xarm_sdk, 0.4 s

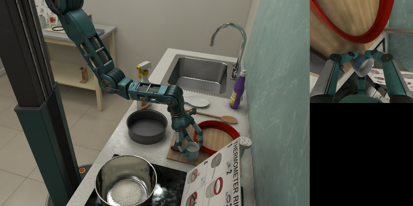R 578 -242 965, 47 -48 -74, 10 -81 58, 45, tips 0 -18 153, 16 9 153, -48 28 154. Base. Camera 366 -884 1641, 5 81 -58, 100 -4 4
arm.set_servo_cartesian([577.7, -242.0, 965.5, 142.1, -19.4, 21.2])
arm.set_gripper_position(258)
arm.move_thumb(0.0, -18.0, 153.3)
arm.move_index(16.4, 9.5, 152.7)
arm.move_middle(-47.9, 27.6, 154.1)
base.move(0.0, 0.0, 0.0)

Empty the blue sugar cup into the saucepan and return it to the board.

arm.set_servo_cartesian([577.6, -241.8, 965.0, 142.2, -19.4, 21.2])
arm.set_gripper_position(172)
arm.move_thumb(0.0, -15.4, 152.6)
arm.move_index(8.0, 4.8, 149.3)
arm.move_middle(-28.7, 16.1, 152.1)
